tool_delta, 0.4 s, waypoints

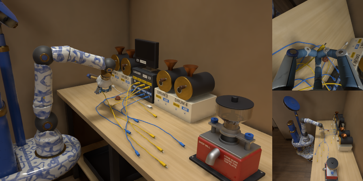R -219 501 1375, -29 79 55, 57 -32 76, 1, tips 0 -9 133, 5 3 130, -8 6 133. Base. Camera 599, 0 34 94, 100 1 0

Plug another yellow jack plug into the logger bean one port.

R505556535468484540499t500507495i494496496m509493492 B500500500
